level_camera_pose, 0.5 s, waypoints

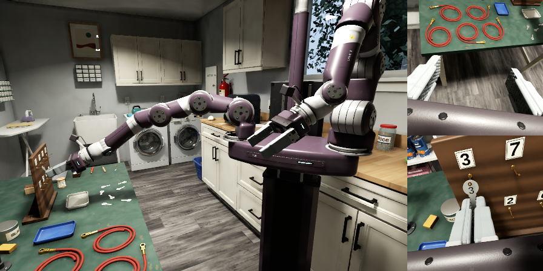R -597 329 807, -85 35 -40, -42 1 91, 7. L 146 163 570, -81 58 -6, -10 -3 99, 94. Base. Camera 1328, 0 23 97, 100 1 0
R351582452415535460458501591007 L537541393419558494490497599094 B500500500

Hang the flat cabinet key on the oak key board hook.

R348583451412525459457501590004 L536541393
